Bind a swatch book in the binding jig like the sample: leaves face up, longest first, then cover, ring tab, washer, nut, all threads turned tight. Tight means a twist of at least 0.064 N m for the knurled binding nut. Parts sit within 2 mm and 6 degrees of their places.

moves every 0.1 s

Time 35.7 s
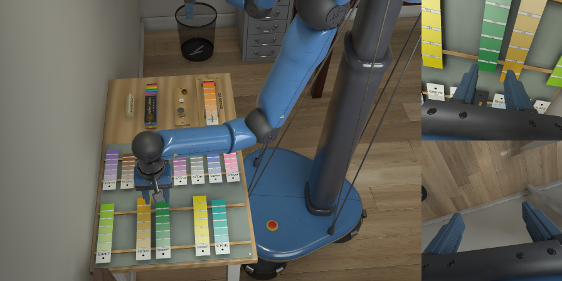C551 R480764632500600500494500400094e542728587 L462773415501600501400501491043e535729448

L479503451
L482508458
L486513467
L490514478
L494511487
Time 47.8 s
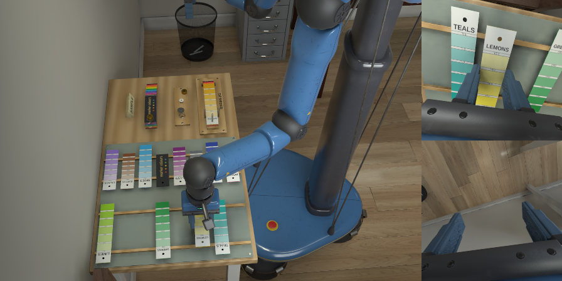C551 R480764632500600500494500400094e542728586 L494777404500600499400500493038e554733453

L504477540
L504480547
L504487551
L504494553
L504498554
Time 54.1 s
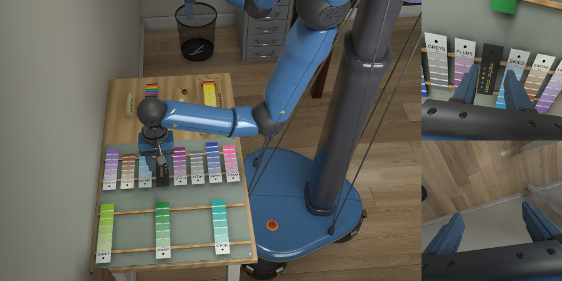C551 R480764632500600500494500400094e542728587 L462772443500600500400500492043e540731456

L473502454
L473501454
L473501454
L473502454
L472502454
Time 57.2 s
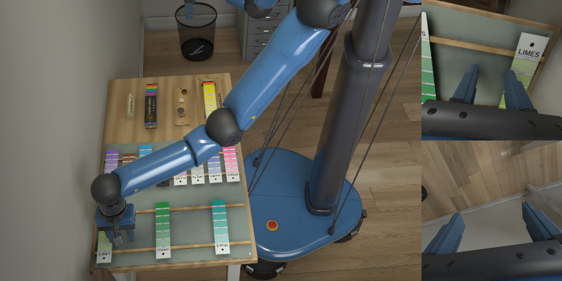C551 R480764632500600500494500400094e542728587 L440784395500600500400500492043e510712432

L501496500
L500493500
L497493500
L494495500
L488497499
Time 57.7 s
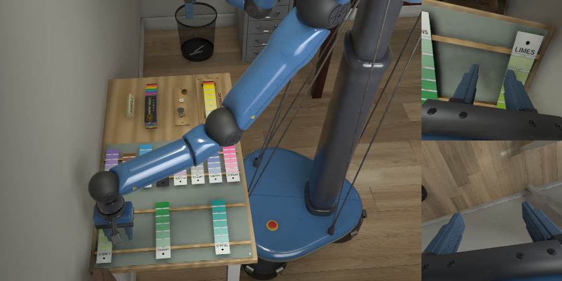C551 R480764632500600500494500400094e542728586 L439781395500600500400500492043e509712432

L483498499
L485499499
L490500500
L496499500
hold
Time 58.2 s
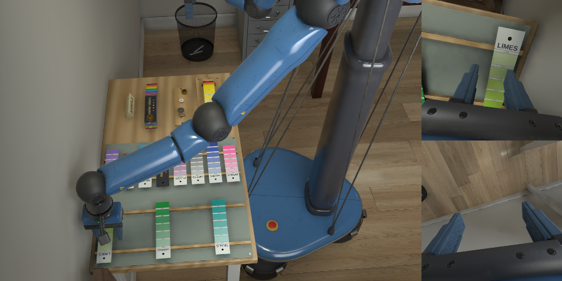C551 R480764632500600500494500400094e542728586 L432781394500600500400500492043e502705429

hold
hold
L504502499
L508505499
L507507500
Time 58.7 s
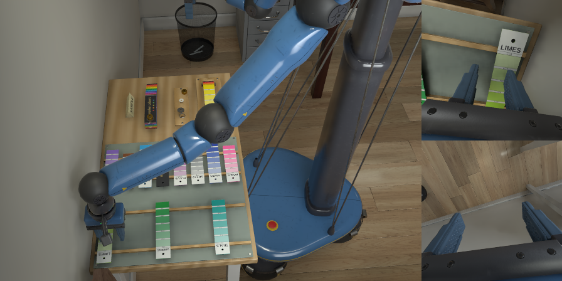C551 R480764632500600500494500400094e542728586 L434782394500600500400500492043e504707430

L504507500
L501504500
hold
L501501500
L503501500
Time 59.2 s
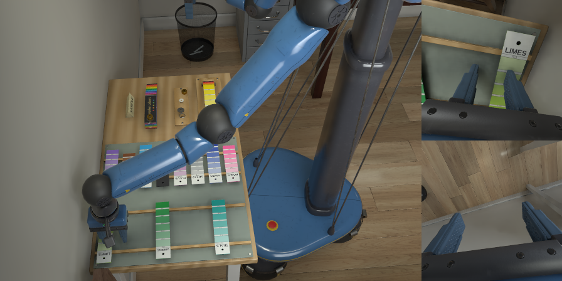C551 R480764632500600500494500400094e542728586 L435784394500600500400500492043e504707430

L507501501
L509501501
L509501501
L509501500
L507501500
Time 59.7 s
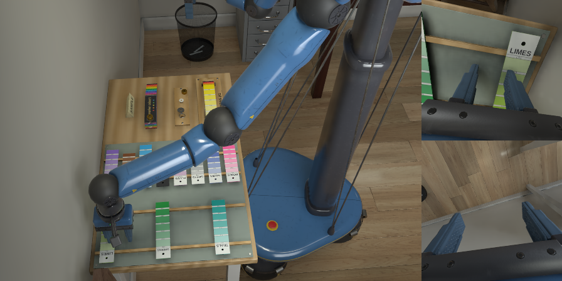C551 R480764632500600500494500400094e542728587 L439784394499600500400499492043e509712431

hold
L502500500
hold
L500497500
L500493500
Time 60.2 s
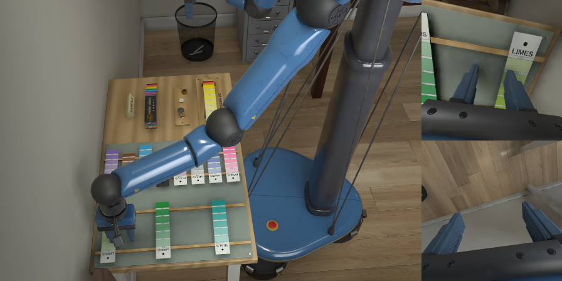C551 R480764632500600500494500400094e542728586 L440784394500600500400500492043e510712432

L497492500
L494495500
L488497499
L483498498
L485499499
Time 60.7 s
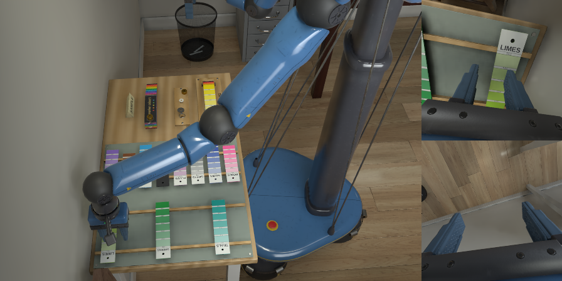C551 R480764632500600500494500400094e542728587 L435781394500600500400500492043e505708430

L491499500
L496499500
hold
hold
hold
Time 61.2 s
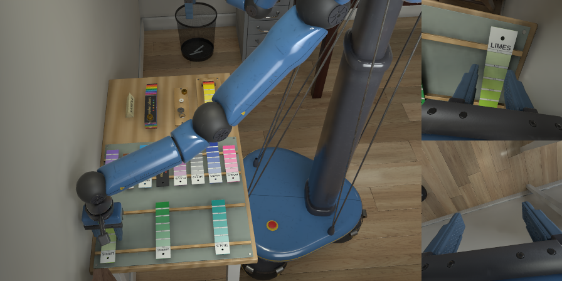C551 R480764632500600500494500400094e542728586 L432781394500600500400500492043e502705429

L504501500
L508502500500499500500
L511504501
L512505501
L508505501
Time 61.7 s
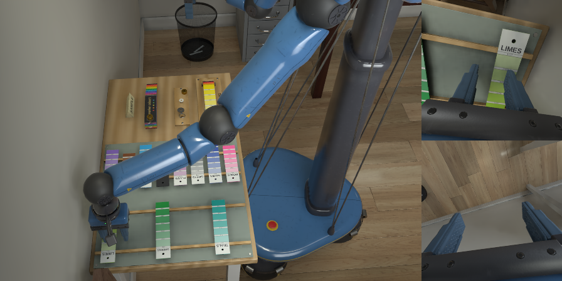C551 R480764632500600500494500400094e542728587 L437783394500600500400500491043e507710431

L503504500
L500503500
L500502500
L501501500
L503501501
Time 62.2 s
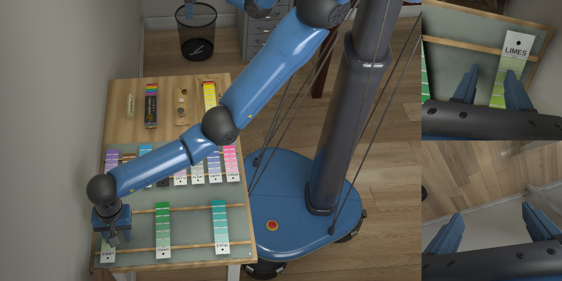C551 R480764632500600500494500400094e542728586 L437784394500600500400500491043e507710431

L505501501
L506501500
L505501500
L503501500
hold
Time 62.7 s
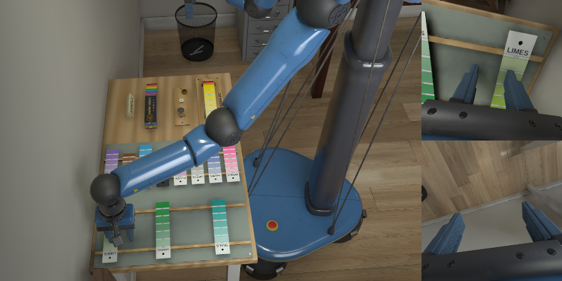C551 R480764632500600500494500400094e542728587 L439784394499600500400499491043e509712432

L501500500
L501497500
L500494500
L498493500
L494494500
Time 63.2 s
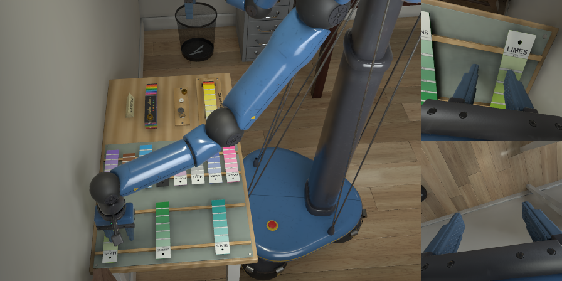C551 R480764632500600500494500400094e542728586 L439782394500600500400500491043e509712432

L488496499
L483498499
L486499499
L491500499
hold
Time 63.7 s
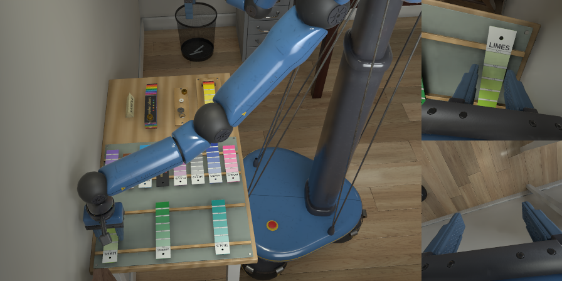C551 R480764632500600500494500400094e542728586 L433781394500600500400500491043e502705429

hold
L501499500
hold
hold
L499503500
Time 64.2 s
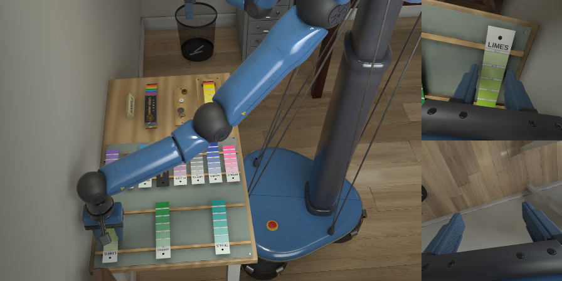C551 R480764632500600500494500400094e542728587 L433781394500600500400500491043e502705429

L498505500
L499505500
L500505500
L500504500
L500503500500499500500
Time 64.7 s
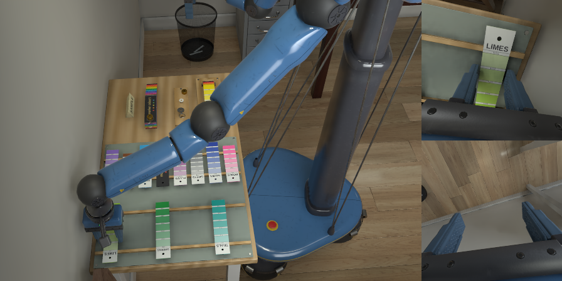C551 R480764632500600500494500400094e542728586 L432784394500600500400500491043e501703429

hold
hold
L500499500500500500491
hold
hold
L501500500
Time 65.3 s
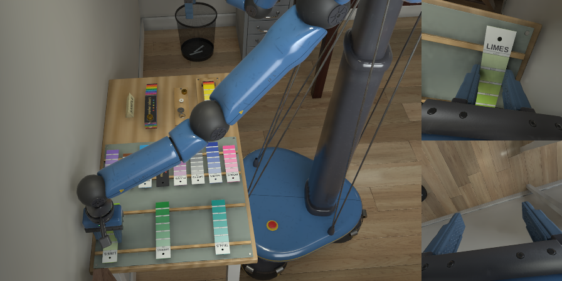C551 R480764632500600500494500400094e542728587 L432784394500600500400500490038e500703429

hold
hold
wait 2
L501492501
L503483504
L508478513
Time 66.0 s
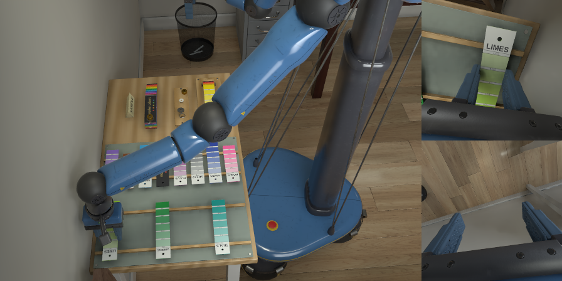C551 R480764632500600500494500400094e542728586 L433781395500600500400500490038e503706430

L514476524
L521477535
L525481541
L527488544
L527493546
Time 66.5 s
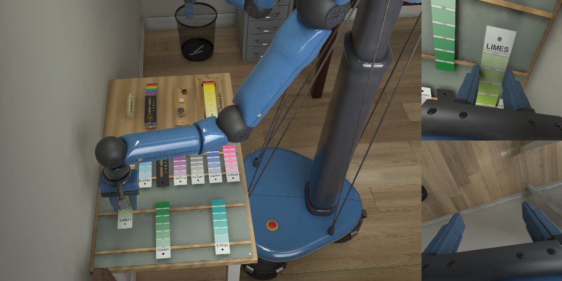C551 R480764632500600500494500400094e542728587 L444770414499600499400499491038e518721443

L527498546
L528500546
L528501547
L528501547
L528500546501501499500
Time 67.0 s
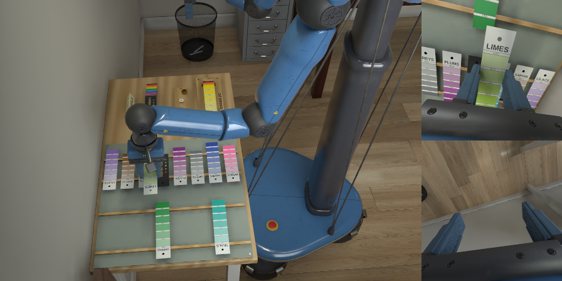C551 R480764632500600500494500400094e542728587 L458769440500600499400500491038e535730454

L528500546
L528501546
L528501547
L528500547
L527500546
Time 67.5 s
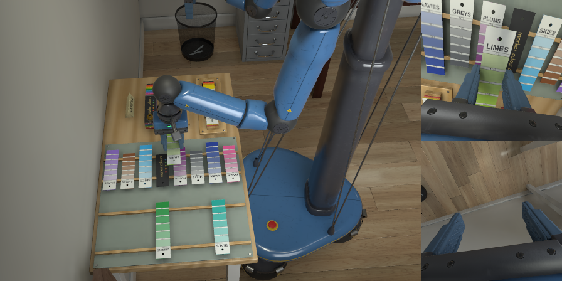C551 R480764632500600500494500400094e542728586 L474769466500600499400500492038e550733460

L527501546
L527501547
L527500547501501500500
L528500547
L528501547
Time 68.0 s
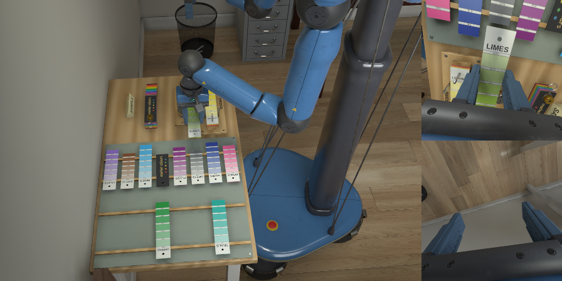C551 R480764632500600500494500400094e542728586 L488769492500600499400500492038e558734461

L527501545
L523501539
L518503532
L513503523
L508503514
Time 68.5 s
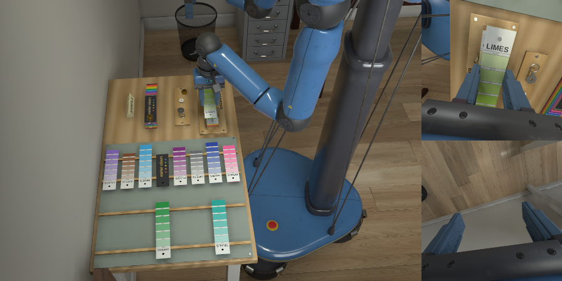C551 R480764632500600500494500400094e542728586 L500770511500600500400500492038e558734462

L504502507
hold
hold
hold
L500500500
L499502500
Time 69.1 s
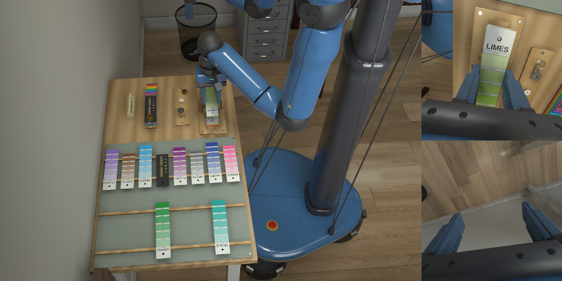C551 R480764632500600500494500400094e542728586 L500771513501600500400501492038e558734462

L500504500
L500505500
L500507500
L500510500
L501513500
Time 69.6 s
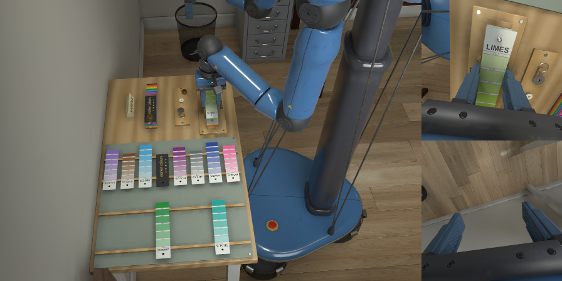C551 R480764632500600500494500400094e542728586 L500775513501600500400501492038e559734462

L501514500
L500511500
L500507500
hold
L500501500499500501500
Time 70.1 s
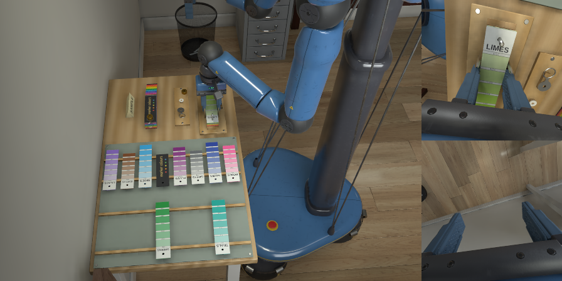C551 R480764632500600500494500400094e542728586 L501779513500600500400500492038e560734461

hold
hold
L500500499500500500510
L500500499500500500505
hold
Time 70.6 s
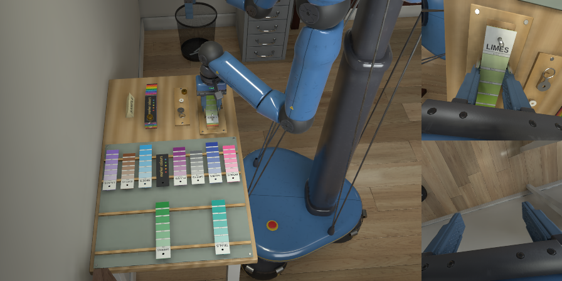C551 R480764632500600500494500400094e542728586 L500780513500600500400500492038e560734461

hold
hold
hold
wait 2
L500489500
L499478498
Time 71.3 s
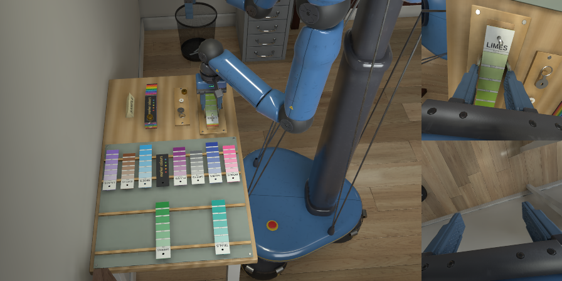C551 R480764632500600500494500400094e542728587 L500776513500600500400500492043e560734461

L496477487
L492481474
L489489461
L486497453
L485502450
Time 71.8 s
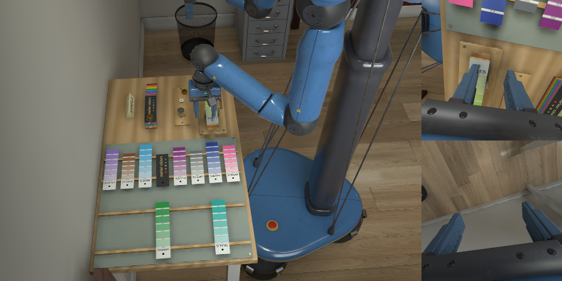C551 R480764632500600500494500400094e542728587 L495770494500600501400500492043e563734459

L485502450499500500500
L485502451
L485502451
L485502450
L485502450499499500500
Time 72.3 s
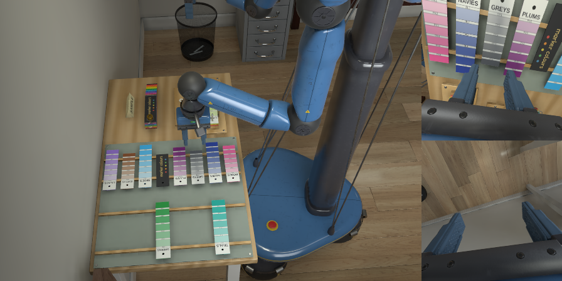C551 R480764632500600500494500400094e542728587 L487771466500600501400500492043e564734459

L484502450
L484502450
L484502450
L485502450
L485501450
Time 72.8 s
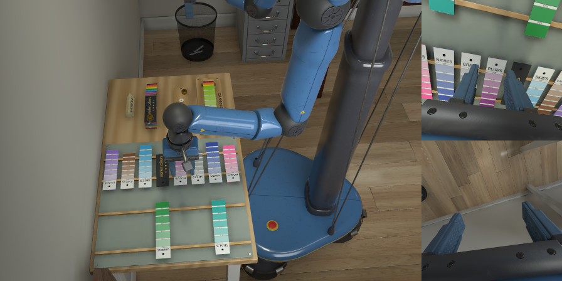C551 R480764632500600500494500400094e542728587 L479772438500600500400500491043e555734458

L484501450
L484502450
L484502450
L484502450
L485503452
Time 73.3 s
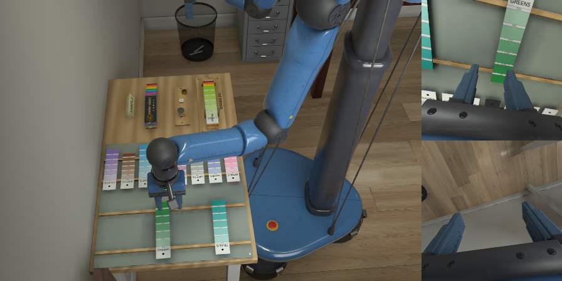C551 R480764632500600500494500400094e542728587 L471773410500600500400500491043e541731449

L487508459
L489513467
L493514478
L496511488
L498505495
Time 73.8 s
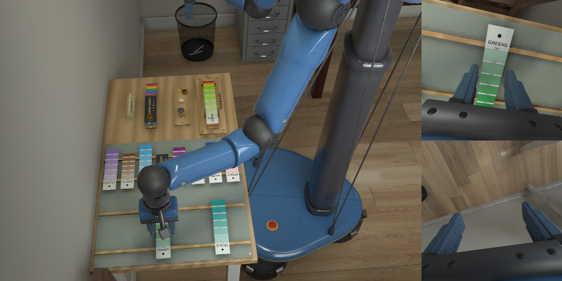C551 R480764632500600500494500400094e542728586 L467779397500600500400500491043e534728441

hold
hold
hold
L500505501
L501510501
L501512500
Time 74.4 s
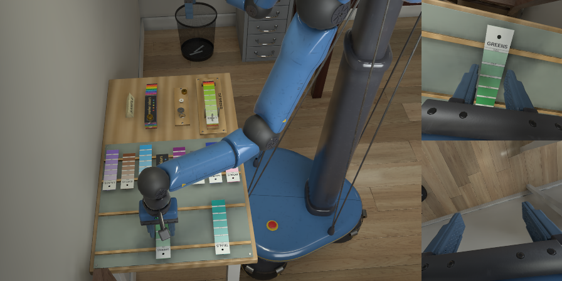C551 R480764632500600500494500400094e542728587 L468781397500600500400500491043e534728441

L500511500
L500507500
L500503500
L500501500
hold
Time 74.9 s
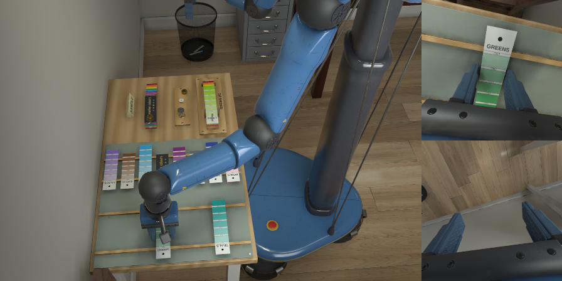C551 R480764632500600500494500400094e542728587 L467785397500600500400500491043e534728441

L500500500500500500491
hold
hold
hold
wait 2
L501491501
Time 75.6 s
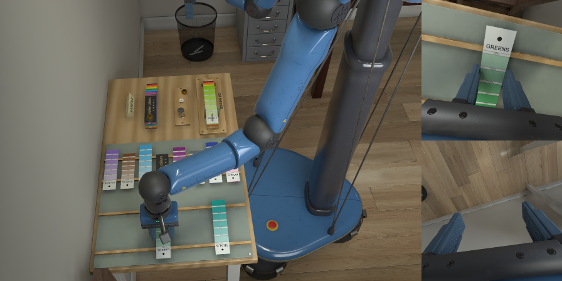C551 R480764632500600500494500400094e542728586 L467785397500600500400500491038e534728441

L502483505
L504479515
L508477526
L512478536
L513481543
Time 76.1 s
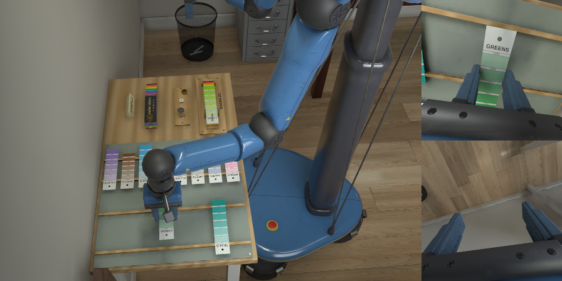C551 R480764632500600500494500400094e542728586 L471774408500600499400500491038e539730447

L514487547
L515493549
L516497549
L515499549
L515501550
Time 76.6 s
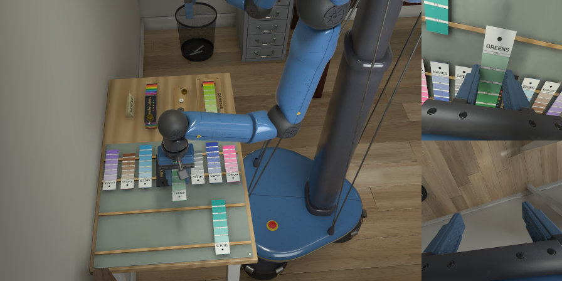C551 R480764632500600500494500400094e542728586 L478769435500600499400500491038e552733456

L515501550
L515500550
L515500550
L515501550
L515501550
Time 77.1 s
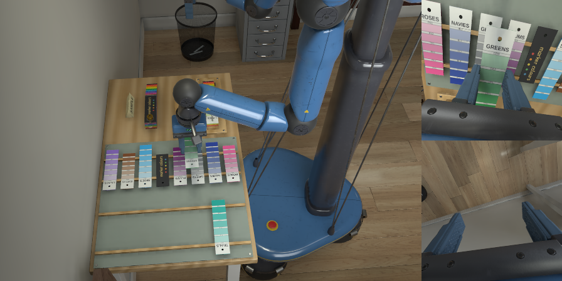C551 R480764632500600500494500400094e542728586 L486769462500600499400500491038e563734459

L515501550
L515501550501501500500
L515500550
L515500551
L515501551
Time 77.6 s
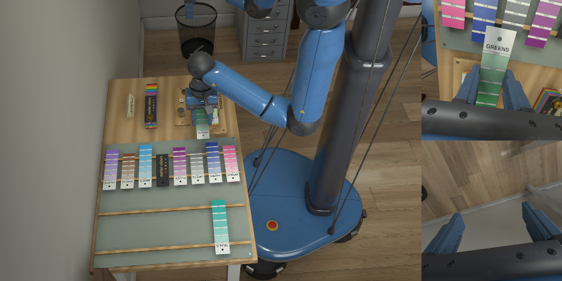C551 R480764632500600500494500400094e542728586 L494769490500600499400500492038e564734458

L514501549
L512502543
L510502535
L507503524
L504503515
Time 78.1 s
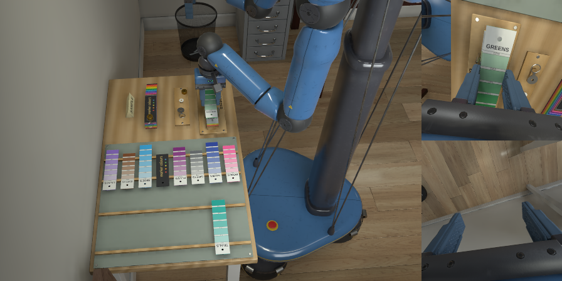C551 R480764632500600500494500400094e542728586 L500770511500600499400500492038e559734462

L502502507
L501500502
hold
hold
L500501500
L500503500
